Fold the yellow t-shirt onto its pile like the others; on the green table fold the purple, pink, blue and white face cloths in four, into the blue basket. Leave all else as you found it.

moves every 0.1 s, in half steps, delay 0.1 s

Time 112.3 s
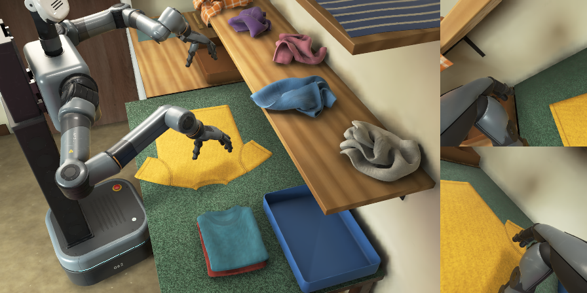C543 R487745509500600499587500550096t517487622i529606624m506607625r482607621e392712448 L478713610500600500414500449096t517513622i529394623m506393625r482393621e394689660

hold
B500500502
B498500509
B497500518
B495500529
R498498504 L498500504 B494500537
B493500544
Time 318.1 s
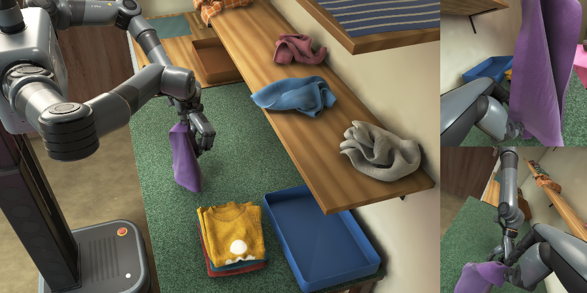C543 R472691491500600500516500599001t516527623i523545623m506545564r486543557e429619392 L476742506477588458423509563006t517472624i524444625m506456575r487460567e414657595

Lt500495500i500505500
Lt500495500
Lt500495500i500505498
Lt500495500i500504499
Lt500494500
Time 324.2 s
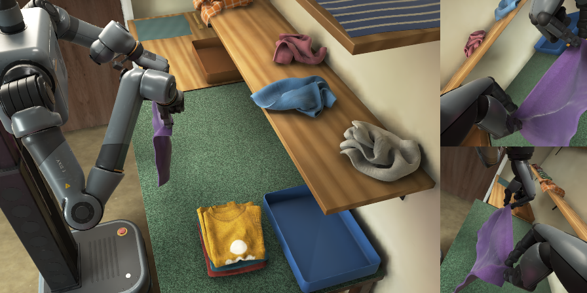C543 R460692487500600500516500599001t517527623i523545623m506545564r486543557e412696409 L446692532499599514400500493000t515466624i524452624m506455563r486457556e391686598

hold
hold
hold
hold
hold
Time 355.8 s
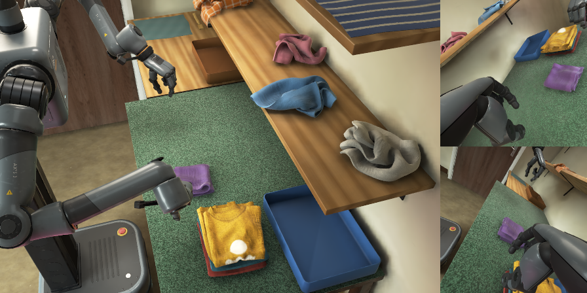C543 R465735437501600503507497600022t517520623i526573625m506543575r487540566e382684388 L446713559508600497407508535017t517477623i526430625m506456575r487460567e362632626

L496498516500496500500
hold
hold
hold
R500498515t500495500i500505500
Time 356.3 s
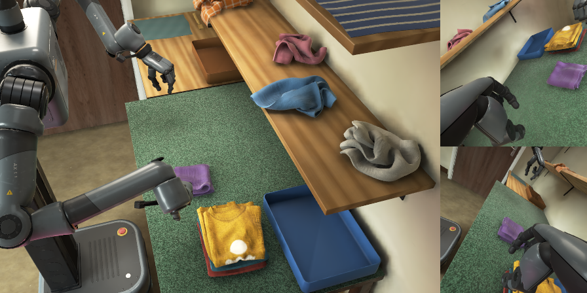C543 R465735437501600503507497600022t517520623i526573625m506543575r487540566e382684388 L446713562508600497406509532017t517477623i526430625m506456575r487460567e358631626

R502496531499498502500
R506492550497498501500
R507490568496498498500
R507488578496496498500
R505488582496496500500
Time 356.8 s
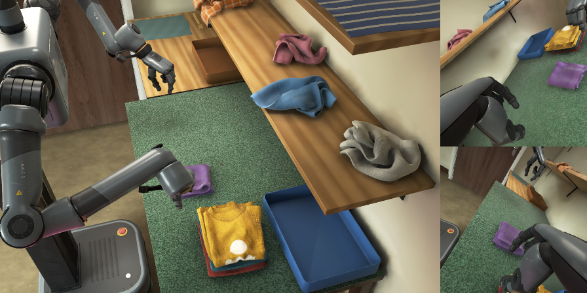C543 R466734450500600501505499600029t517515623i526578625m506543575r487540566e386686389 L446713562508600497406509532017t517477623i526430625m506456575r487460567e358631626

R507488585496498500500
R507488585496498498500e548522530
R506488587498496499500e548524535
R506488587497496501500e554520537
R507488585496496500500e554518542
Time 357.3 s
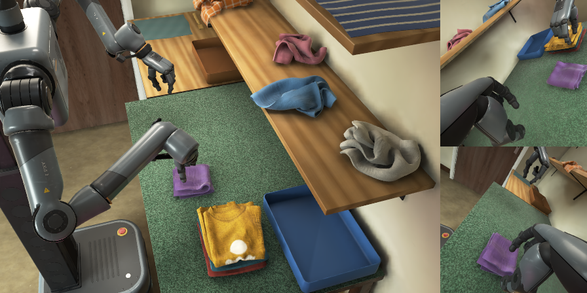C543 R468731473500600497502503600029t517515623i526578625m506543575r487540566e400691396 L446713562508600497406509532017t517477623i526430625m506456575r487460567e358631626

R507486585496496498500
R508486585496498498500
R507488583496498498500
R506490580496496498500
R506490571
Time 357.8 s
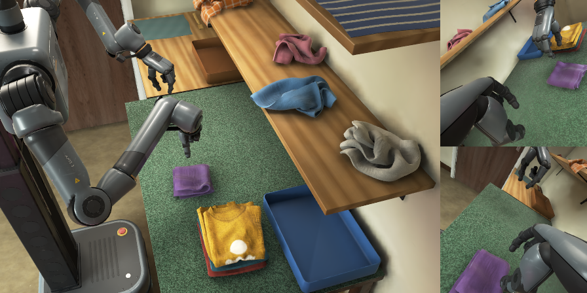C543 R470727497500600493499507600029t517515623i526578625m506543575r487540566e416695409 L446713562508600497406509532017t517477623i526430625m506456575r487460567e358631626

R503490555498498499500
R502494538
R501498518
hold
hold
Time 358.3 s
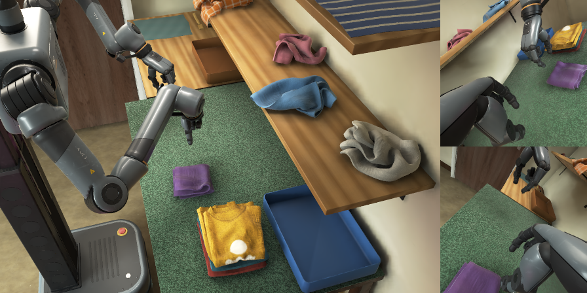C543 R471726508501600491498509600029t517515623i526578625m506543575r487540566e424695419 L446713562508600497406509532017t517477623i526430625m506456575r487460567e358631626

hold
hold
R500502500 L500504500
R500514500e498516504 L500514500e503508499
R500528500e498532504 L500528500e503524499
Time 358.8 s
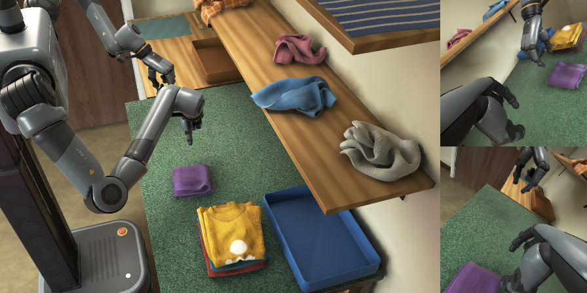C543 R471726508501600491498509600029t517515623i526578625m506543575r487540566e423695419 L446714562508600497406509532017t517477623i526430625m506456575r487460567e358631626

R500540500e499540502 L500540500e500538500
R500550500e498542499 L500550500e502546501
R500550500e498542499 L500550500e502546501
R501542498e500540500 L498542499e500542500
R500536500e502538501 L498536499e500538500
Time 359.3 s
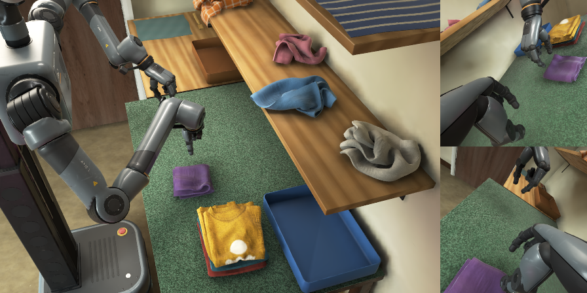C543 R471739508501600491498509600029t517515623i526578625m506543575r487540566e423706419 L446726562508600497406509533017t517477623i526430625m506456575r487460567e359641626

R500536500e502538501 L500536500e500538500
R500540500e500540500 L500540500e500540500
R500540500e500540500 L500542500e500542500
R500538500e502540501 L500538500e500538500
R500538500e502540501 L500538500e500538500
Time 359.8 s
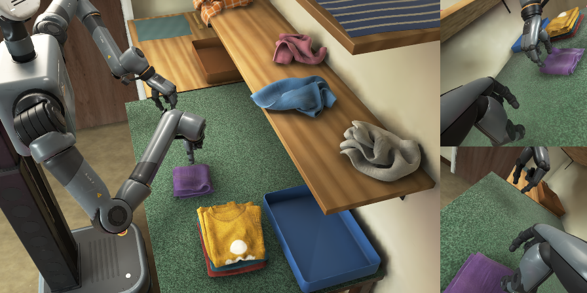C543 R471750508501600491498509600029t517515623i526578625m506543575r487540566e423717419 L446737562508600497406509532017t517477623i526430625m506456575r487460567e359652626

R500534500e502540501 L500534500e498538499
R500522500e504534502 L500522500e496528500
R500508500
hold
R498500499
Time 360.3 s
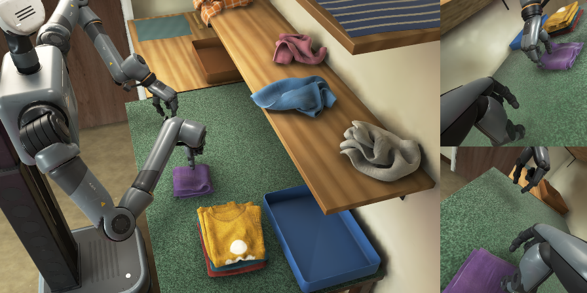C543 R471756508501600491498509600029t517515623i526578625m506543575r487540566e423726419 L446743562508600497406509532017t517477623i526430625m506456575r487460567e358660626

hold
L500502500
R500502500t500502500i500499500
R500506500t501506500i500495500m500500499
R501510498t500502500i500497500
R503514499499498502500t500504500i500496500
